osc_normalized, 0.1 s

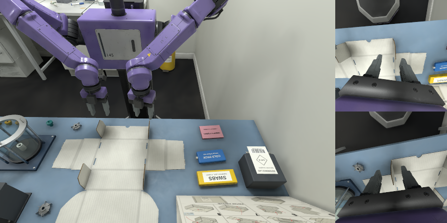R 372 -87 100, 14 0 -99, 0 100 0, 55. L 422 124 143, 0 -1 -100, 27 96 0, 50. Base. Camera 883 211 655, -68 2 -73, 1 100 2

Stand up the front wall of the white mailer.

[0.024, 0.001, -0.029, 0.002, -0.075, -0.006, -0.17, 0.008, -0.006, 0.003, -0.001, 0.000, -0.083, -0.06, 0.000, 0.000, 0.000]
